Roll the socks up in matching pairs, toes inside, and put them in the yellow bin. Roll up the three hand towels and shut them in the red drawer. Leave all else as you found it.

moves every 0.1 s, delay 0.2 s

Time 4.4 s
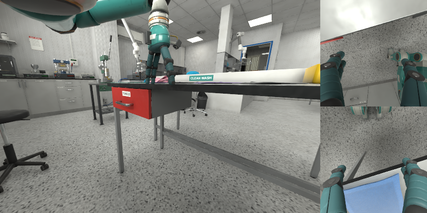C512 R579489267500600501454500589126t500425646i512574647m488574647e609442200 L500498343500600500546500411126t500575645i512426647m488426647e426452343 E563512

hold
E491502
E467507
E434513
E401520
E377525
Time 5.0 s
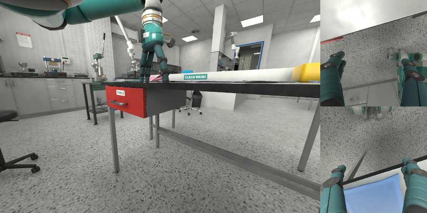C513 R576488273500600501448500585126t500425646i512574647m488574647e610441208 L491498342500600500553500415126t500575645i512426647m488426647e418451338 E558513

E367527
E373526
E394521
E427515
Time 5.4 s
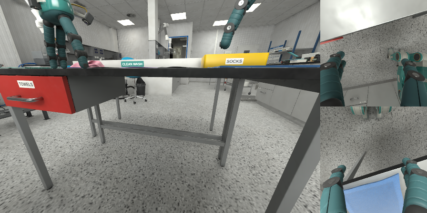C519 R542486304500600501412500548126t500425646i512574647m488574647e605439264 L435495322500600500588500453126t500575645i512426647m488426647e373449282 E529519

hold
hold
hold
hold
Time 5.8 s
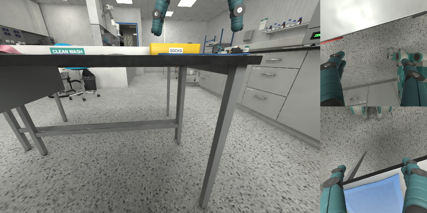C523 R516484313500600501402500519126t500425646i512574647m488574647e588437295 L408494297500600500598500482126t500575645i512426647m488426647e362447240 E511523

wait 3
R500499500 L500499500
R500495500e499502501 L500495500e498503502
R500490500e499502502 L500490500e497503504
R500486500e498497501 L500486500e497498504
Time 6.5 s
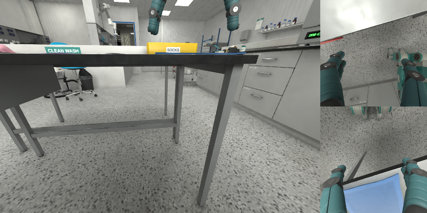C523 R515484313500600501402500517126t500425646i512574647m488574647e587437296 L408494296500600500599500483126t500575645i512426647m488426647e362447238 E510523

R500482500e498492500 L500483500e498493504
R500478499e497489499 L500479500e498492505
R500476500e497488499 L500476500501500500500e499492506
R500477500e497486499 L500476500e499488504
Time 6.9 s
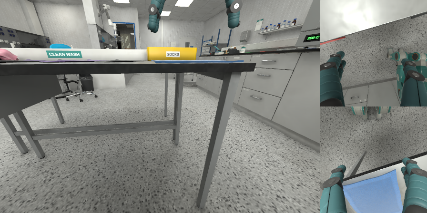C523 R515483313500600501402500517126t500425646i512574647m488574647e586442296 L408493296500600500599500483126t500575645i512426647m488426647e361453240 E510523

R500478500501500500500e498484498 L500478500e499484503
R501478500e498483498 L500478500e500483503
R500480500e498483498 L500480500e500484503
R500480500e498482498 L500479500e500484503
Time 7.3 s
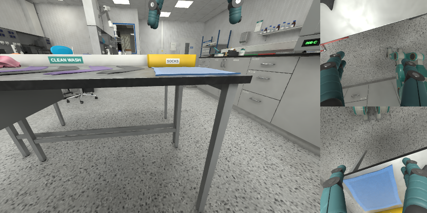C523 R515481313500600502402500517126t500425646i512574647m488574647e585445295 L408491296500600501599500483126t500575645i512426647m488426647e361457242 E510523

R500479500e498482498 L500479500e500482502
R500478500e498481497 L500478500e500481501
R500481500e498483498 L500481500e500484501
R500482500e498485498 L500482500e500485502
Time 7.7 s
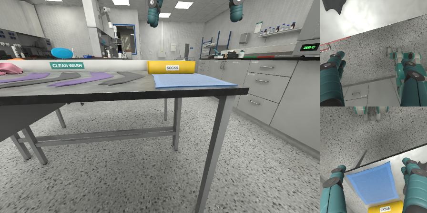C523 R515481312500600502402500517126t500425646i512574647m488574647e584445293 L408491295500600501599500483126t500575645i512426647m488426647e360457242 E510523

R500481500e498483497 L500481500e499483500
R500479499e498480496 L500479500e499480499
R500479499e498480496 L500479500e500480500
R500481500e498483496 L500482500501500500500e500483500
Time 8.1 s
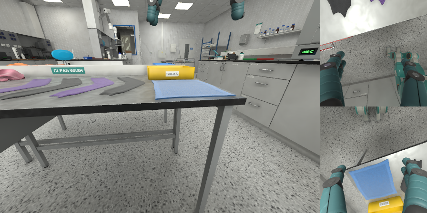C523 R515481311500600502402500517126t500425646i512574647m488574647e583447291 L407491294500600501599500483126t500575645i512426647m488426647e360459241 E510523

R500479500e498481496 L500480500e499482499
R500478500501500500500e498479494 L500479500e500478498
R500481499e498480494 L500480499e500477498
R500480499e498480493 L500480500e500477498
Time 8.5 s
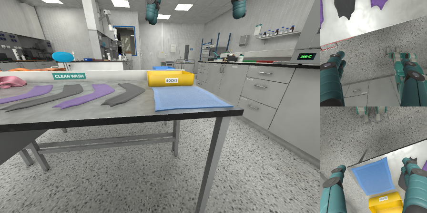C523 R515480310500600502402499517126t500425646i512574647m488574647e582447288 L407491293500600502599500483126t500575645i512426647m488426647e360460240 E510523

R500480500e498479492 L500480500e500476497
R501481500e497480491 L500481500e500475496
R500480500e496479490 L500480500e500471495
R500480500e495478488 L500479500e500469494
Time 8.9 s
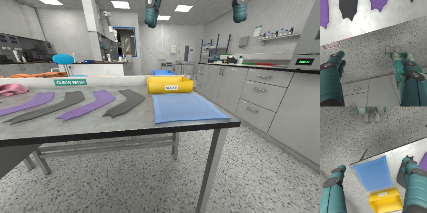C523 R514482308500600502401499517126t500425646i512574647m488574647e581448284 L407492291500600502599500483126t500575645i512426647m488426647e360459238 E510523

R500483499e495481487 L500482499e501467493
R500486500e494483485 L501485500e502463491
R501492501499500500500e494488486 L500490500499500500500e503463491
Re495495490 L500494501499500500500e503473494
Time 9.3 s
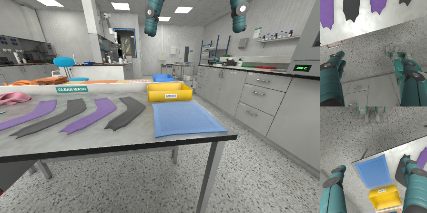C523 R514487307500600503402499517126t500425646i512574647m488574647e579453277 L407497290500600502599500483126t500575645i512426647m488426647e360460234 E510523

R501504501498500500500 L500501501
R500503501 L500501501500500500500
R500499501
hold
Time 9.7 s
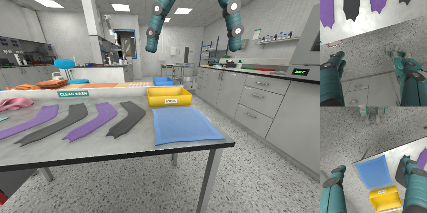C523 R514493307500600500401500517126t500425646i512574647m488574647e577457273 L407503290500600500599500483126t500575645i512426647m488426647e361454232 E510523

L500498499500500500500
E501500
E516501
E544502
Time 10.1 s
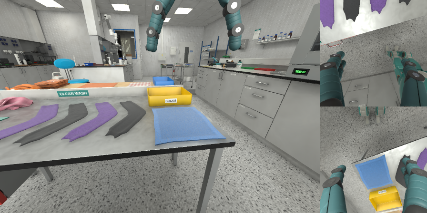C523 R514492307500600500401500517126t500425646i512574647m488574647e577457273 L407502290500600500599500483126t500575645i512426647m488426647e361454232 E510523

E577504
L500499500 E602506
E609506
E597506
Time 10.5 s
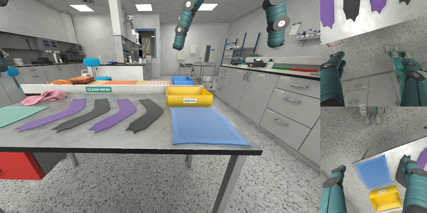C523 R531492303500600500407500537126t500425646i512574647m488574647e585456256 L422502308500600500593500463126t500575645i512426647m488426647e365454261 E522524

E566504
hold
hold
hold
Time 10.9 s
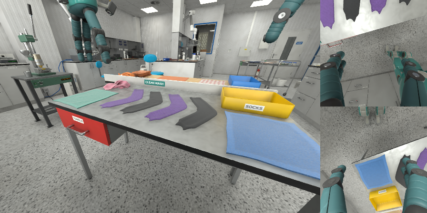C525 R557491286500600500428500570126t500425646i512574647m488574647e590456222 L459501332500600500572500431126t500575645i512426647m488426647e388453310 E544525

hold
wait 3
B501501501
B503505503
B505509505
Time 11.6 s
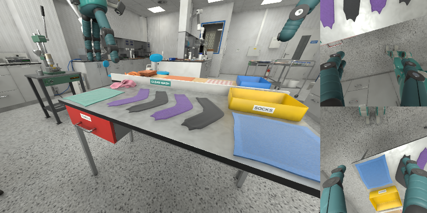C525 R559491284500600500430500571126t500425646i512574647m488574647e590456220 L462501333500600500570500429126t500575645i512426647m488426647e391453313 E546525

B507513508
B510517510
B512521513
B514524515
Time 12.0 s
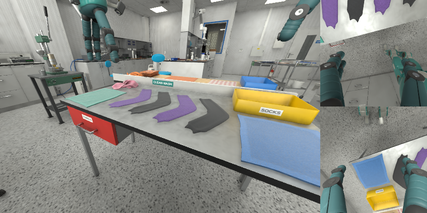C525 R559491284500600500430500571126t500425646i512574647m488574647e590456218 L462501333500600500570500429126t500575645i512426647m488426647e391453312 E546525

B515528517
B517531518
B518533519
B519534521
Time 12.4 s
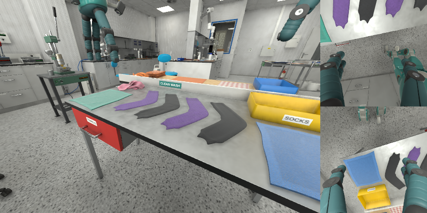C525 R559491284500600500430500571126t500425646i512574647m488574647e590456220 L462501333500600500570500429126t500575645i512426647m488426647e391453313 E546525

B520536522
B521538523
B521538522
B521538523
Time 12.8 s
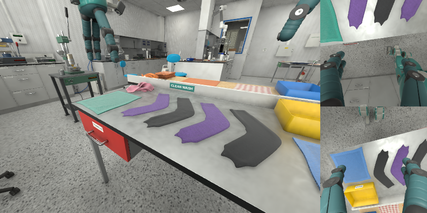C525 R559491284500600500430500571126t500425646i512574647m488574647e590456220 L462501333500600500570500429126t500575645i512426647m488426647e391454313 E546525

B521538523
B520537522
B520535521
B519534521
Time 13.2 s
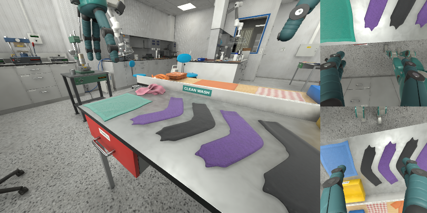C525 R559491284500600500430500571126t500425646i512574647m488574647e591456217 L462501333500600500570500429126t500575645i512426647m488426647e392454311 E546525

B518532519
B516529517
B514526516
B512522514
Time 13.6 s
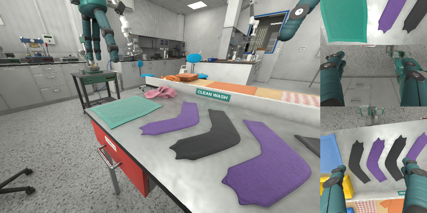C525 R559491284500600500430500571126t500425646i512574647m488574647e591456217 L462501333500600500570500429126t500575645i512426647m488426647e392454311 E546525

B511519511
B509515509
B506511507
R500500499 B504507504
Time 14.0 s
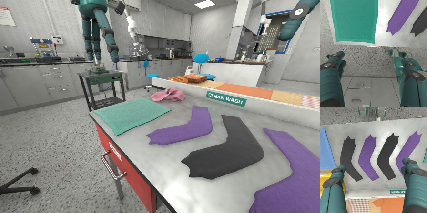C525 R559491284500600500430500571126t500425646i512574647m488574647e590456218 L462501333500600500570500429126t500575645i512426647m488426647e391454312 E546525

hold
hold
hold
E492504
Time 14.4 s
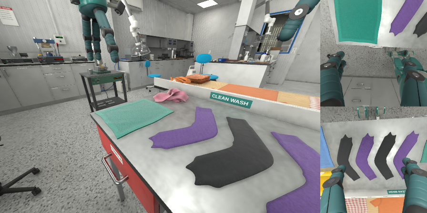C525 R559491284500600500430500571126t500425646i512574647m488574647e590456220 L462501333500600500570500429126t500575645i512426647m488426647e391453313 E546525

E469517
E436535
E404553
E381565
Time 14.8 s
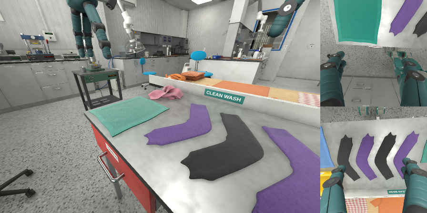C527 R555490288500600500425500566126t500425646i512574647m488574647e590455226 L454500330500600500575500434126t500575645i512426647m488426647e385453305 E542527

E375568
E387561
E415546
E450527
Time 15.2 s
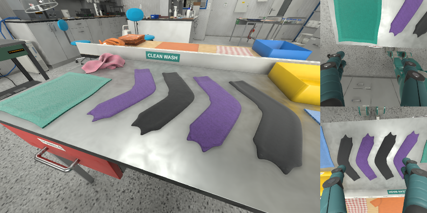C542 R519484309500600500403500523126t500425646i512574647m488574647e580449271 L411494298500600500597500477126t500575645i512426647m488426647e361446243 E513543

hold
hold
hold
hold
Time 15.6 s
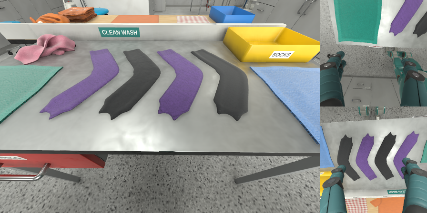C549 R501482312500600500400500501126t500425646i512574647m488574647e568446289 L397491278500600500600500499126t500575645i512426647m488426647e362444213 E500550

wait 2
R498503499500504500500t500506500i500494500m500494500
R496508498500508500500t500512500i500488500m500488500e499497500
R493513497500511500500i500489500m500489500e499493499
R491514496500515500500t500510499i500490499m500490499e498492499
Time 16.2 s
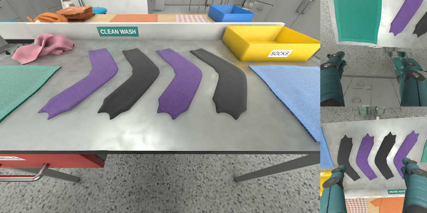C550 R500482312500600500400500502126t500426646i512572647m488572647e568446289 L397491277500600500600500500126t500575645i512426647m488426647e362444212 E500550

R491516495500517500500t500507500i500489500m500489500e497493499
R491517495500517500500t500506500i500489500m500489500e496499500
R491517496500516500500t500505500i500488500m500488500e495504501
R491518496500516500500t500506500i500489500m500489500
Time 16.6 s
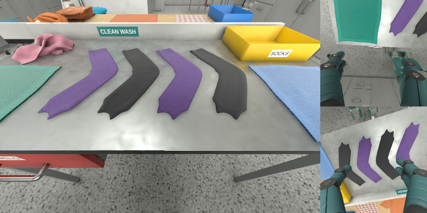C550 R496488310500600500403500523101t500440646i512558647m488558647e567443289 L397491277500600500600500500126t500575645i512426647m488426647e362444212 E500550

R491517496500517500500t500507500i500489500m500489500
R491516495500517500500t500508500i500495500m500495500
R490517495500517500500t500509500i500495500m500495500
R490517495501517500500t500509500i500496500m500496500
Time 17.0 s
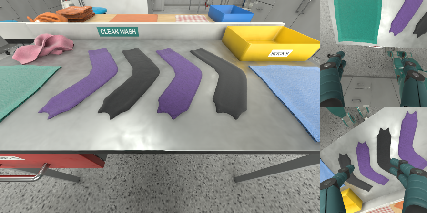C550 R493496309500600500412500547081t500447646i512545647m488545647e564446290 L397491277500600500600500500126t500575645i512426647m488426647e362444212 E500550

R491517495501516500500t500509500
R491517495500516500500t500505499i500493499m500493499
R491517496500517500500t500502500i500499500m500499500
R491517496500517500500t500507499i500494499m500494499
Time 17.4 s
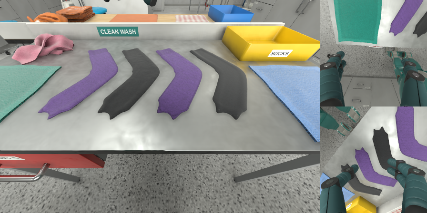C550 R488503306500600500427500568065t500457646i512539647m488539647e561449290 L397491277500600500600500500126t500575645i512426647m488426647e362444212 E500550

R491516496500516501500t500501500i500502500m500502500
R491517495500516501500
R491517495500517500500
R491517495500517500500
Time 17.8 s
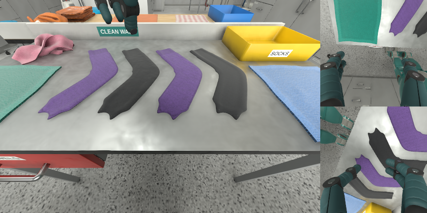C550 R484511304500600500446500584055t500463645i512535646m488535646e558453291 L397491277500600500600500500126t500575645i512426647m488426647e362444212 E500550

R491517495500517500500
R491517496500516500500
R491517496500516500500
R491517496501517500500
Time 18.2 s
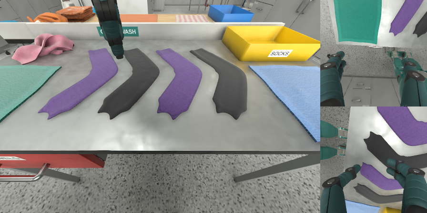C550 R481517303500600500466500594060t500461645i512538646m488538646e554457291 L397491277500600500600500500126t500575645i512426647m488426647e362444212 E500550

R491517495501517500500
R491517495500517500500
R491517495500517500500
R491517495500517500500
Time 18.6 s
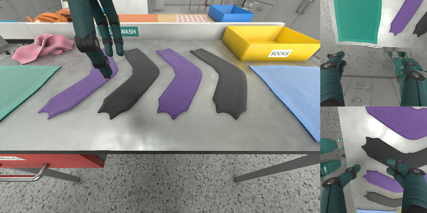C550 R477525301500600500491500600060t500461645i512538646m488538646e550462290 L397491277500600500600500500126t500575645i512426647m488426647e362444212 E500550

R491517495500516500500
R491517496500516500500
R491516495500516500500
R491516496501516500500
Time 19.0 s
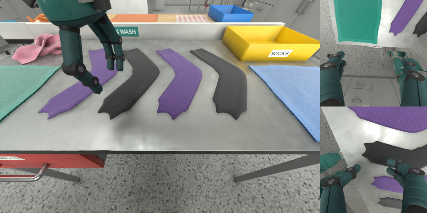C550 R472533298500600500520500598060t500461645i512538646m488538646e546467289 L397491277500600500600500500126t500575645i512426647m488426647e362444212 E500550

R493514497501513500500
R495510497500509500500
R497504499500505500500
R499501499
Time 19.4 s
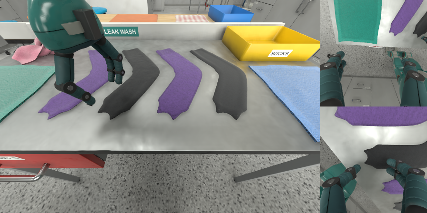C550 R469540297500600500542500591060t500461645i512538646m488538646e542471288 L397491277500600500600500500126t500575645i512426647m488426647e362444212 E500550

hold
hold
R500509500
R499518500
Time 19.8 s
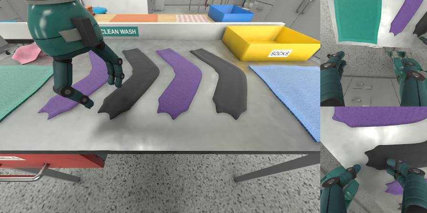C550 R468541296500600500546500589060t500461645i512538646m488538646e541472288 L397491277500600500600500500126t500575645i512426647m488426647e362444212 E500550

R499522500
R499520501
R499512500
hold
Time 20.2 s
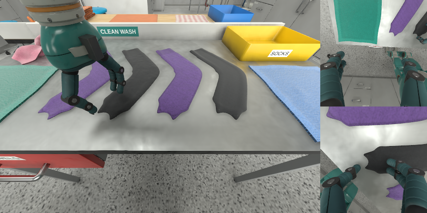C550 R468546296500600500546500589060t500461645i512538646m488538646e540476287 L397491277500600500600500500126t500575645i512426647m488426647e362444212 E500550

R500500500
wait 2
R500502500
R500504500
R500504500
